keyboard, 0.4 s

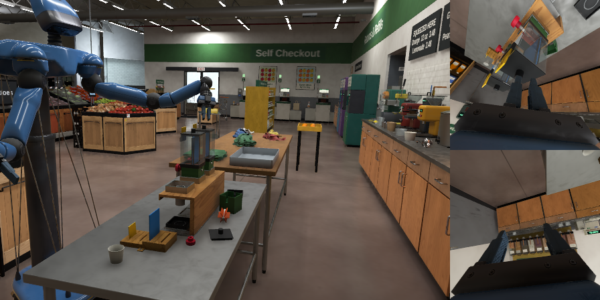R -636 279 937, 76 54 -36, 42 0 91, 74. L -98 156 1851, 5 84 -54, 95 12 27, 18. Base. Camera 634, 0 18 98, 100 -3 0

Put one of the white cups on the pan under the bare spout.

B 30 82 0.2
